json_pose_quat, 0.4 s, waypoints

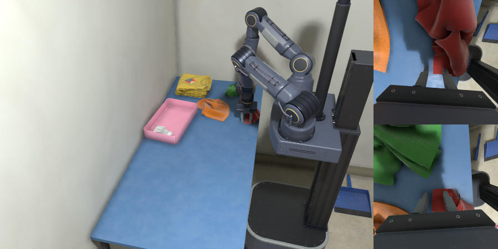R 345 -346 20, -2 1 -100, -99 14 2, 38. L 311 -159 19, -3 1 -100, -100 -6 3, 35. Base. Camera 184 1401 1159, 24 -76 -60, -96 -28 -3
{"right": {"position": [0.345, -0.346, 0.020], "rotation": [0.006, 0.657, -0.754, -0.010], "gripper": 0.038}, "left": {"position": [0.311, -0.159, 0.019], "rotation": [0.008, 0.727, -0.687, -0.013], "gripper": 0.035}, "base": [0.000, 0.000, 0.000]}

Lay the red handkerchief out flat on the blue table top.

{"right": {"position": [0.345, -0.345, 0.016]}, "left": {"position": [0.310, -0.159, 0.012]}}
